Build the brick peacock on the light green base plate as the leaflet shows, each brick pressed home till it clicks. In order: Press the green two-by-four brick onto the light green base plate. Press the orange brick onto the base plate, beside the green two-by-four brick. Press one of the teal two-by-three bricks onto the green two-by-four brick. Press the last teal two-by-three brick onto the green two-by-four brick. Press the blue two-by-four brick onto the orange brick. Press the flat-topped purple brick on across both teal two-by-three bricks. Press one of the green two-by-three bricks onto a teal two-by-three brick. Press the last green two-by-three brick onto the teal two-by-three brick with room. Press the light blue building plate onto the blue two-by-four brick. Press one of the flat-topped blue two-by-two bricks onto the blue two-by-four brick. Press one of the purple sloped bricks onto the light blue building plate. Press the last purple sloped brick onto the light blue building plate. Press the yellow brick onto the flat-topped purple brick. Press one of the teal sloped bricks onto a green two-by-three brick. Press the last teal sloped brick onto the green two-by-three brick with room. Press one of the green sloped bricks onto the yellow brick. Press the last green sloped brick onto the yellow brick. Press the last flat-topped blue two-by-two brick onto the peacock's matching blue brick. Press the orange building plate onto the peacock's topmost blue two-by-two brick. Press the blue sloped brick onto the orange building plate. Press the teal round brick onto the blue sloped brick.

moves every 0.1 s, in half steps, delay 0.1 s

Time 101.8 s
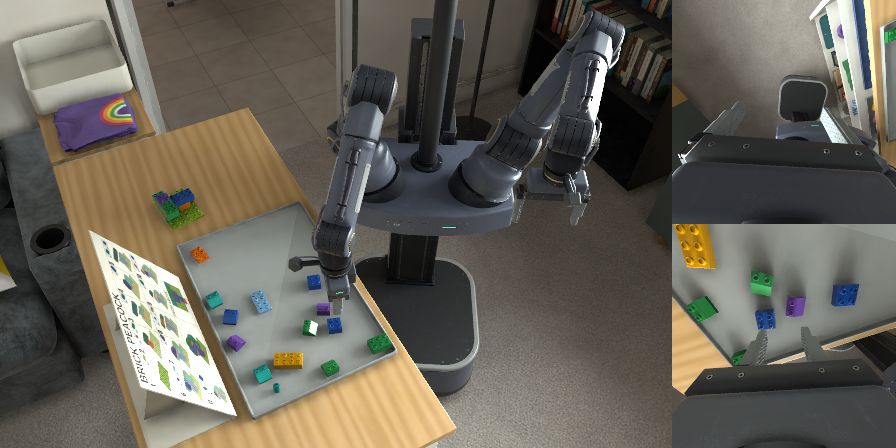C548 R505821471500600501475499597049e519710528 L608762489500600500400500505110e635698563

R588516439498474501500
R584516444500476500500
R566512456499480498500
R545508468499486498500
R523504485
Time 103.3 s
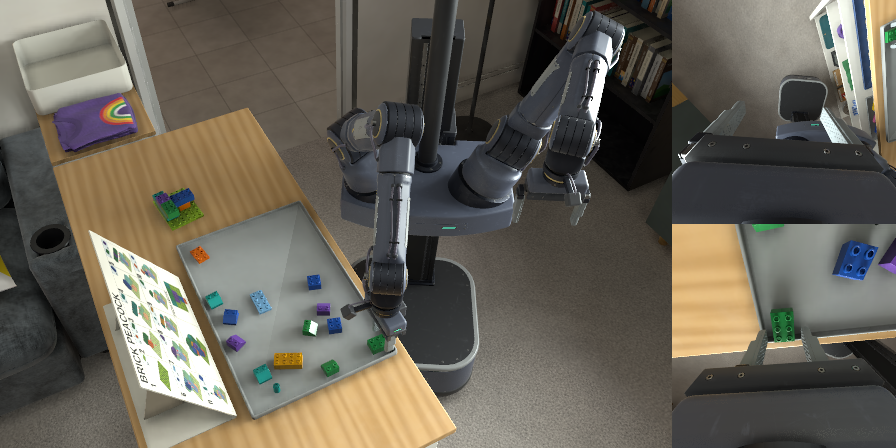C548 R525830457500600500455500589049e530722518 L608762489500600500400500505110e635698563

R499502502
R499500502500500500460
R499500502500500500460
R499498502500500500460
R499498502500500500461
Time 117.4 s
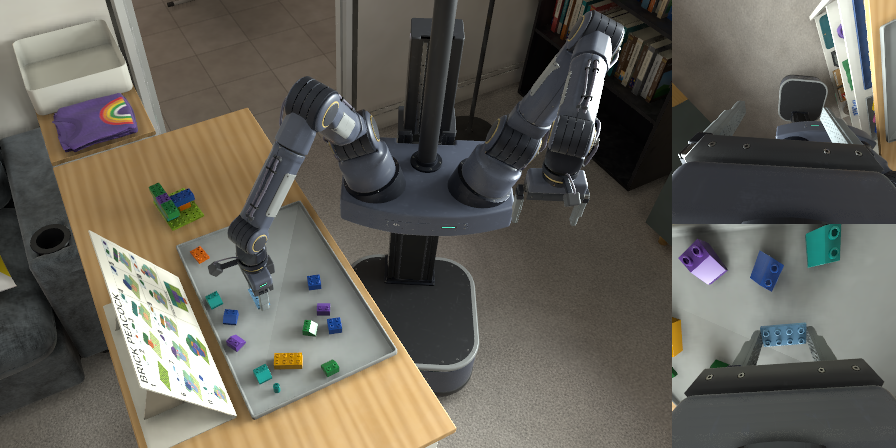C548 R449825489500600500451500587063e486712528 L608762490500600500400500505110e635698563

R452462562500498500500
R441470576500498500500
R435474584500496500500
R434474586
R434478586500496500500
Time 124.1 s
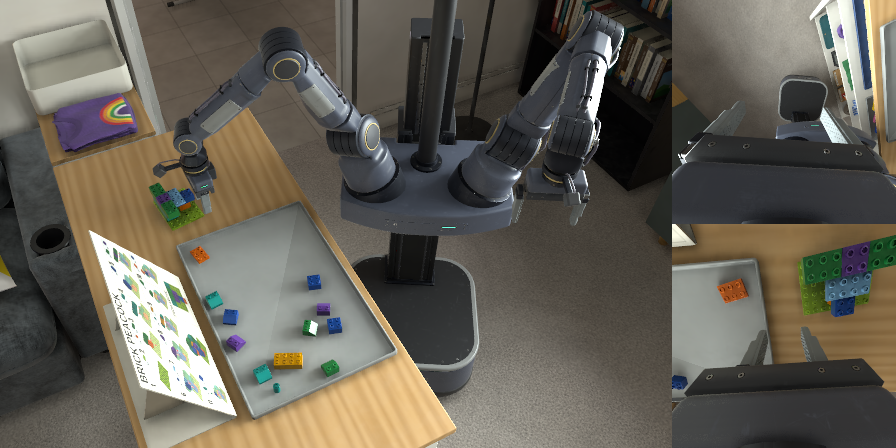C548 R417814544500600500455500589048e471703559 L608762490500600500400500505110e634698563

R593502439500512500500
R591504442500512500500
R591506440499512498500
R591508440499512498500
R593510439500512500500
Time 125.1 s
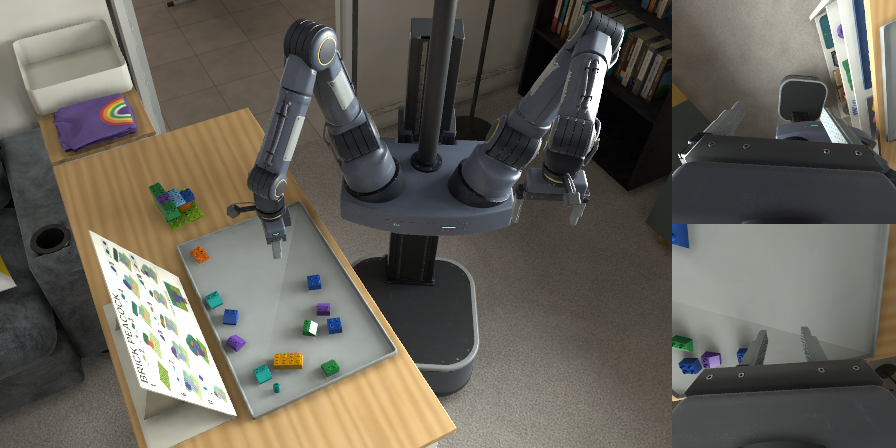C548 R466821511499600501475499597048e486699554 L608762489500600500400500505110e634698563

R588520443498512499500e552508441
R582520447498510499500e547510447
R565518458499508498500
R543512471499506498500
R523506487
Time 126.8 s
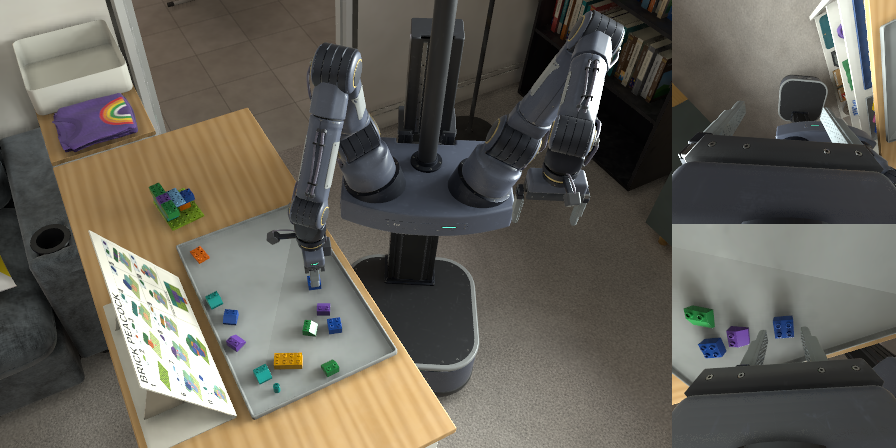C548 R483828500500600500483500598048e498702540 L608762490500600500400500505110e635698563

R501532502
R501524502
R501514502
hold
hold
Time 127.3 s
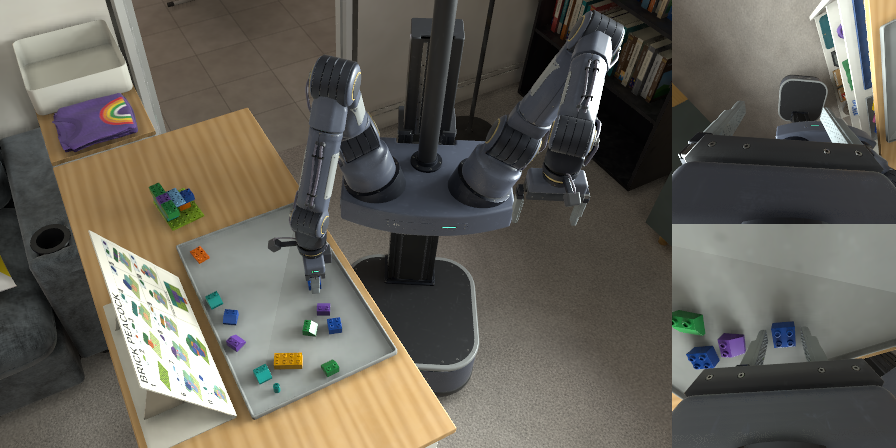C548 R483832500500600500482500598048e497705534 L608762490500600500400500505110e635698563

R501498502500500500460
R499498502500500500460
R499498502500500500460
hold
R501500502500500500460
R501500502500500500469
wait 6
R499476502
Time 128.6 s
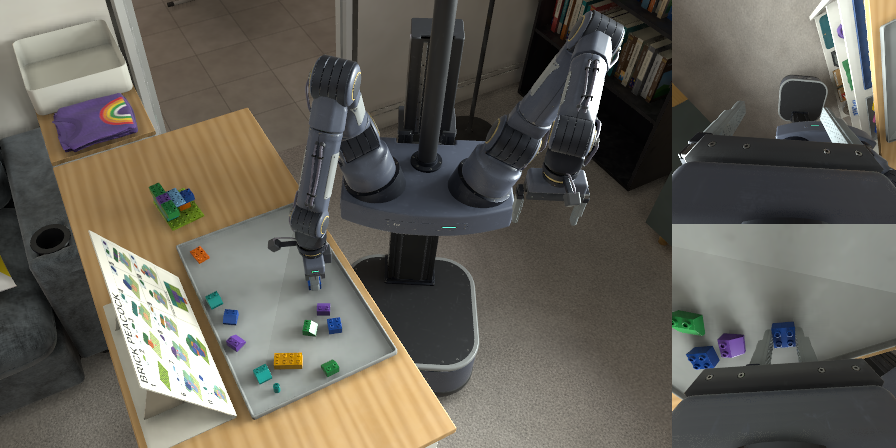C548 R483832500500600500482500598031e497705535 L608762490500600500400500505110e634698563

R495454506
R480448516498498501500
R461456532500494500500
R441466548500490500500
R424474560501490502500
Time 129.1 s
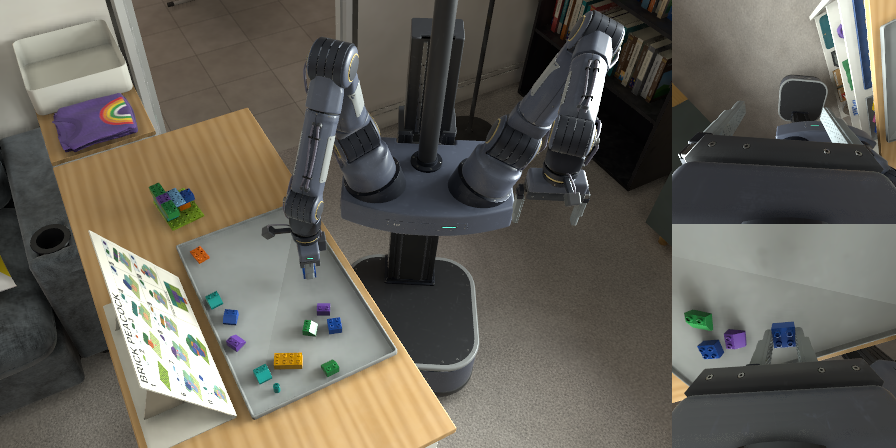C548 R476821506501600500478500598031e493699549 L608762490500600500400500505110e634698563

R414478569501490502500
R414480569500488500500
R414482569500488500500
R414484569501488502500
R416488568501488502500
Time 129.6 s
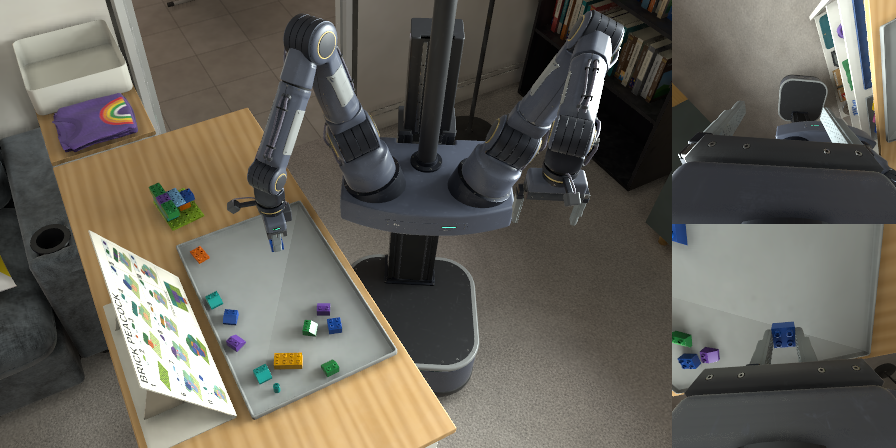C548 R452816524500600500468501595031e481698565 L608762490500600500400500505110e634698563

R416490568501488502500
R415492567501488502500
R414492569500488500500
R416496568502488499500
R414498569502488501500
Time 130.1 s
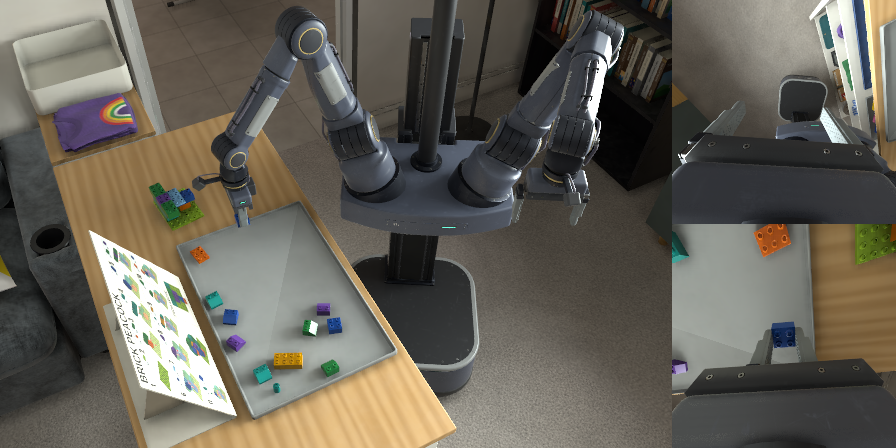C548 R429814542501600500458501591031e477699566 L608762490500600500400500505110e634698563

R413500567501488502500
R414502569500488500500
R416504568500488500500
R416506568501488502500
R420508567499488502500
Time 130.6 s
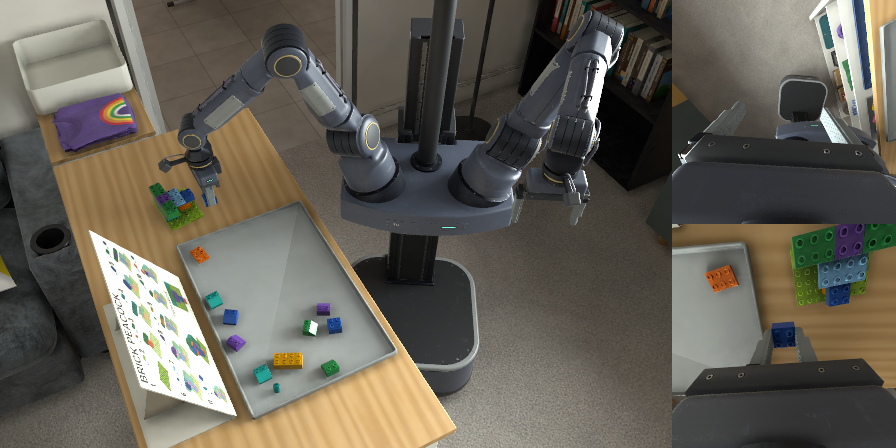C548 R408815557501600500449500586031e466707557 L608762489500600500400500505110e634698563

R427512563499488502500
R447516547500492500500
R467518529500496500500
R487510512501498502500
R497502505
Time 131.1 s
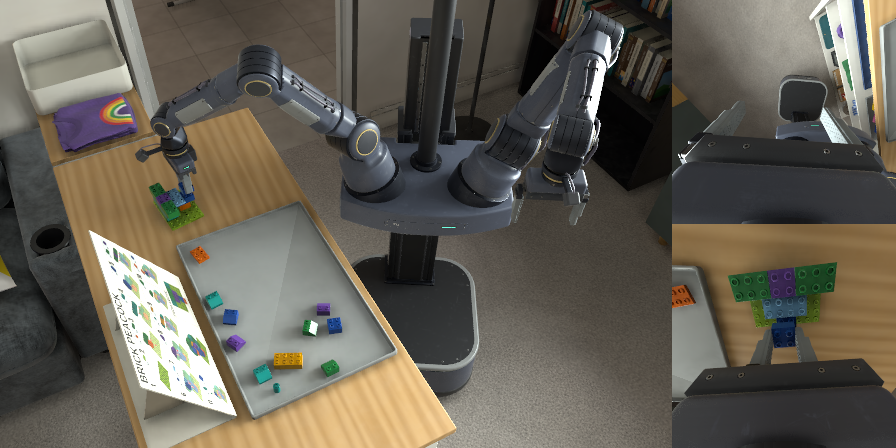C548 R393820569500600500443500582031e454715555 L607762490500600500400500505110e634698563

hold
R502498501
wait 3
R504496501
hold
R502498501
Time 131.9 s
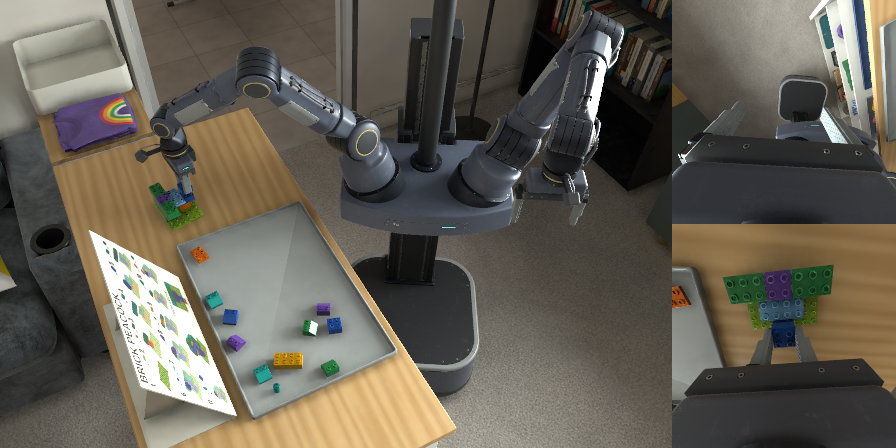C548 R393819569500600500443500582031e455715555 L608762490500600500400500505110e634698563

hold
hold
R501504502
R501508502
R501508502
R502504501
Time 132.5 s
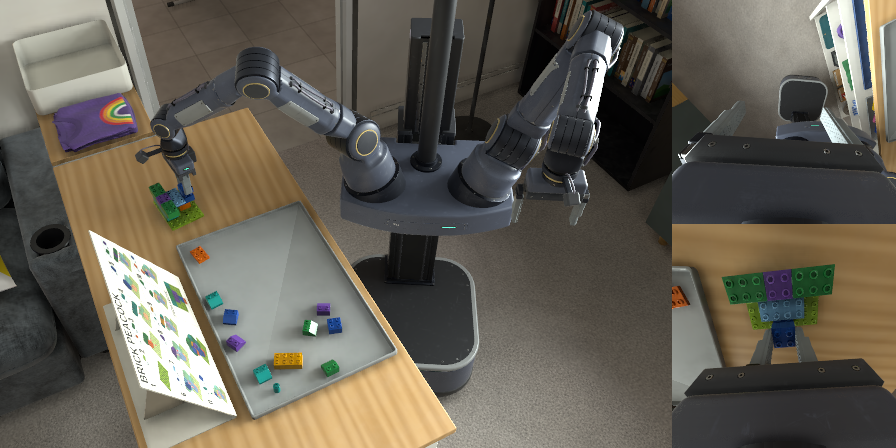C548 R393821569500600500443500582031e454716555 L608762490500600500400500505110e634698563

R501502502
R500502500
R500504500
R501504502
R502506501
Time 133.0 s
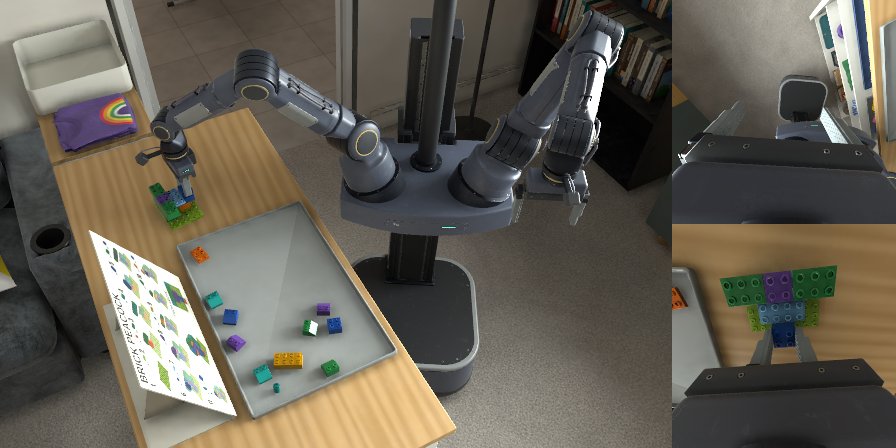C548 R392822569500600500443500582031e453716554 L608762490500600500400500505110e634698563

R502510501
R502516501
R502520501499500498500
R502516501
hold
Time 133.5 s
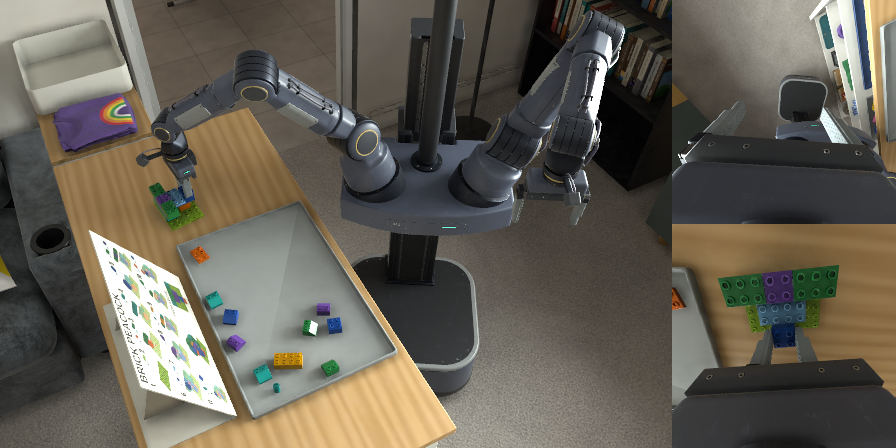C548 R393823569500600500443500582031e453717554 L608762490500600500400500505110e634698563

hold
R502508501
R502500501500500500512
hold
hold
hold
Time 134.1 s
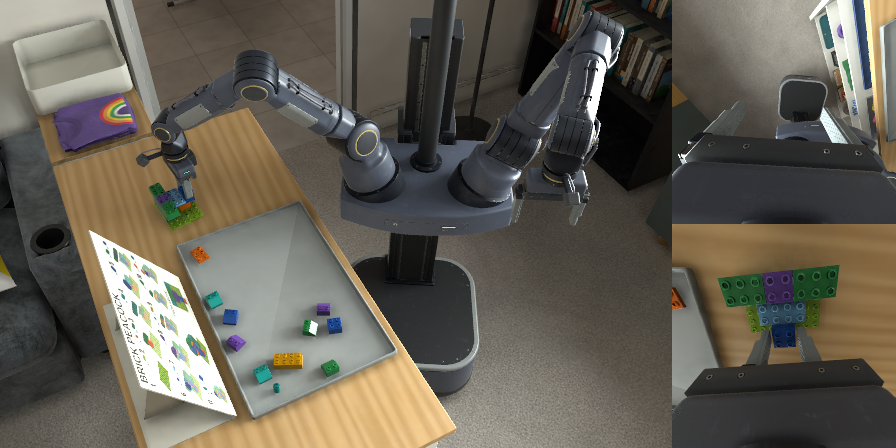C548 R393823569500600500443500582043e453717554 L608762490500600500400500505110e634698563

R501496504
hold
hold
hold
R503476497
R507456488500498500500
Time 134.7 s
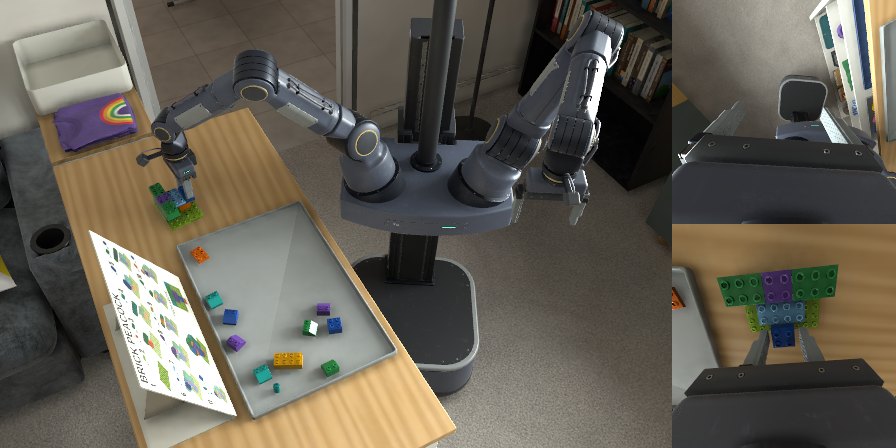C548 R393821569500600500443500582043e454716555 L607762490500600500400500505110e634698563

R517458464500496500500e532476495
R528474438500494500500e533480486
R535486415500494500500
R542490402500492500500
R544494400500492500500
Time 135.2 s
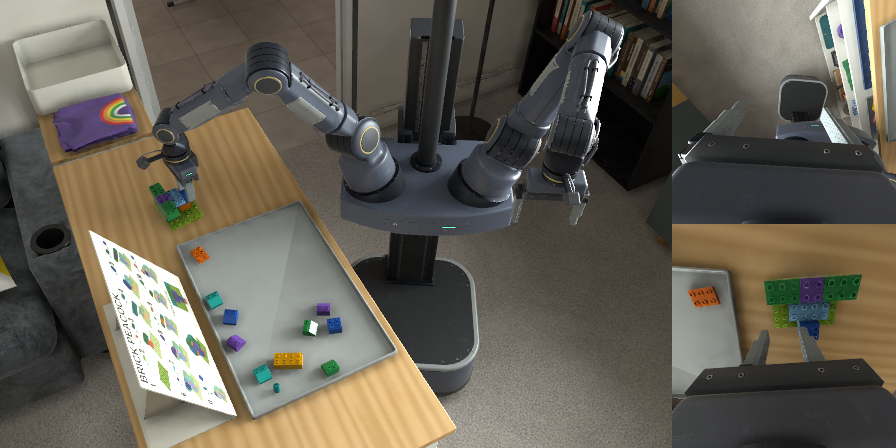C548 R399815554500600500439500579043e463710552 L608762490500600500400500505110e634698563

R542496396500492500500
R541498398499492498500
R544500395499490498500
R544502400498490501500
R543504398498492501500
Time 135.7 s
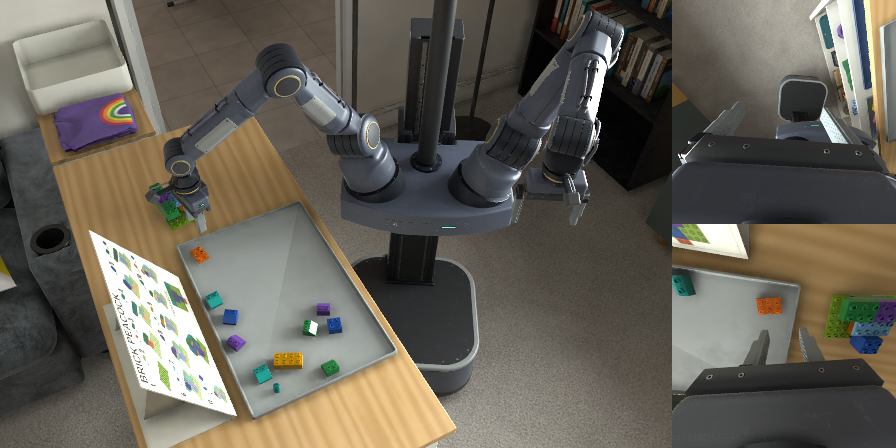C548 R410814526500600500433500574043e470709545 L608762489500600500400500505110e634698563

R543506398500492500500
R542508396500492500500e522518446
R542510396500492500500e521522444
R541512398498492501500e520526446
R542514400498490501500
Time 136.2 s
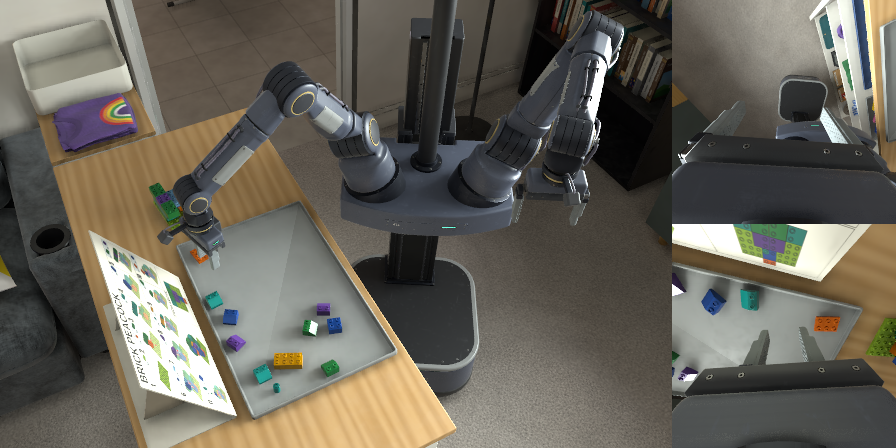C548 R423817495500600500427499568043e476714532 L608762489500600500400500505110e634698563

R544516400499490498500
R541518398499492498500
R540518401498492501500
R539520405498492501500
R539520407498492501500
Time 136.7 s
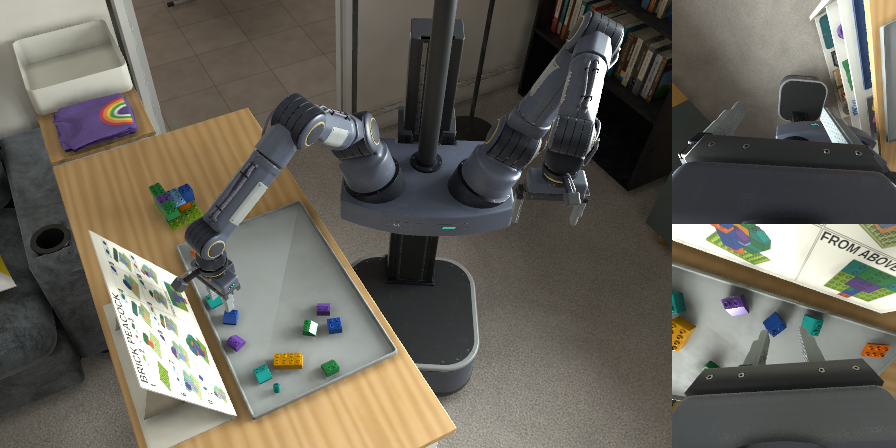C548 R433822470500600500422500563043e480724517 L608762489500600500400500505110e635698563

R532518424500494500500
R524512447500496500500
R510506476498498501500
R503500495
hold
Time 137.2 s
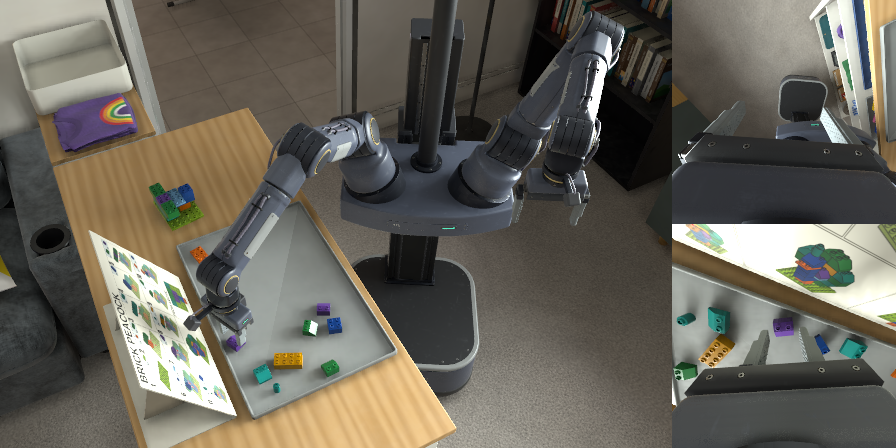C548 R439826455500600500420500559043e482731511 L608762489500600500400500505110e635698563

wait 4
R499498502
hold
hold
hold
R501510502500498500500
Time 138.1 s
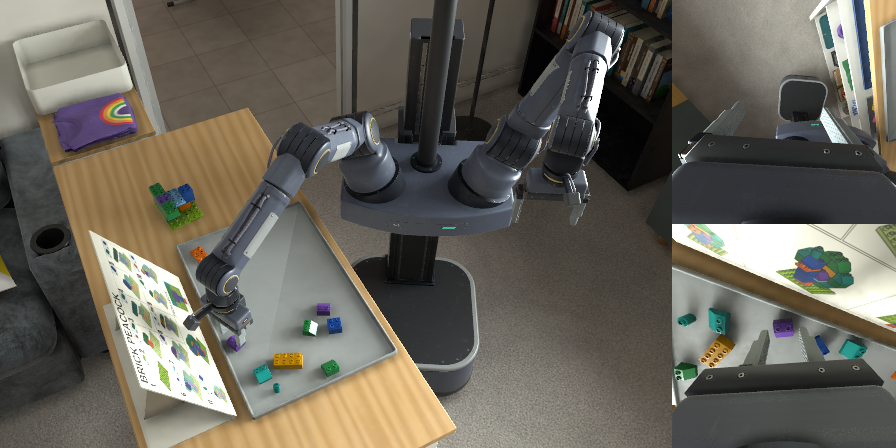C548 R439826455500600500420500559043e481731511 L608762490500600500400500505110e635698563

R502522501
R502520501
R501510502
hold
hold
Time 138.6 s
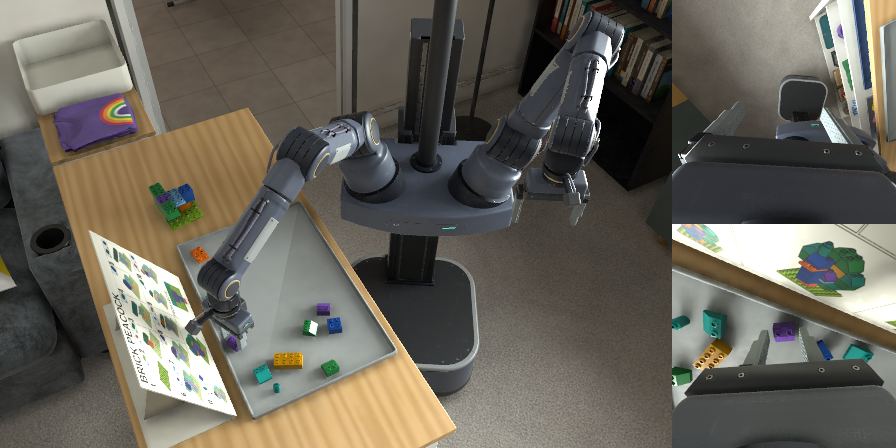C548 R439830455500600500419500559043e481733510 L608762490500600500400500505110e635698563

R501498502500500500460
R501498502500500500460
R501498502500500500460
R501498502500500500462
hold
hold
